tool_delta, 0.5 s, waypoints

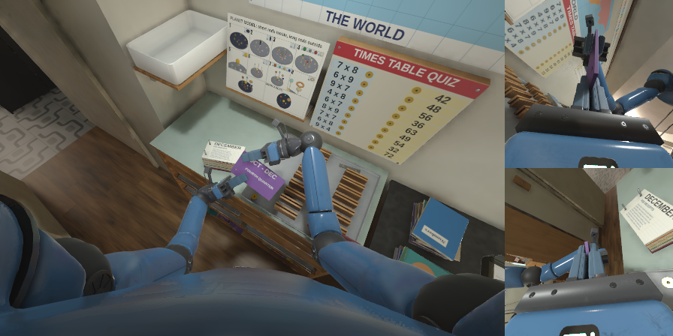R -22 605 418, -92 38 2, 27 62 74, 8. L -28 663 370, 82 -55 15, -28 -61 -74, 8. Base. Camera 857, 0 85 52, 100 0 0

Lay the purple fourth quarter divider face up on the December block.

R501500500500500500520 L500500500500500500492 B500500500
